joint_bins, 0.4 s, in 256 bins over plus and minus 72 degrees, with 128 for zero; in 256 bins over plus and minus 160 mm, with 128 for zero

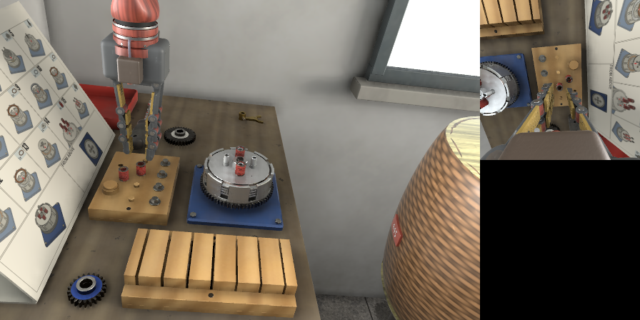R joints -3 34 22 82 0 41 -97, 676 36 909, 0 0 -100, 98 18 0, 28. Torso joints 263. Base. Camera 432 551 1256, 11 -83 -55, -97 -20 12

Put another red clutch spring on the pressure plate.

128 130 129 127 128 126 124 53 128 128 128 128
